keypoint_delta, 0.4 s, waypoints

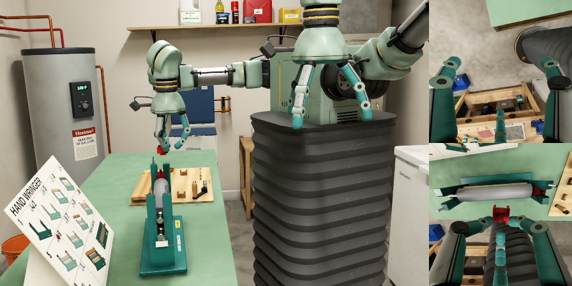R -131 247 1075, 1 100 0, 45 -1 89, 26, tips 0 -23 147, 19 12 147, -15 9 145. L 182 113 700, 0 100 0, -37 0 93, 142, tips 0 82 147, 71 -41 147, -71 -41 147. Base. Camera 539, -1 22 97, 100 3 0

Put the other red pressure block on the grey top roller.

R504514351506499512490500486t500503498i497495498m500499499 L500500500500500500500500500 B500500500
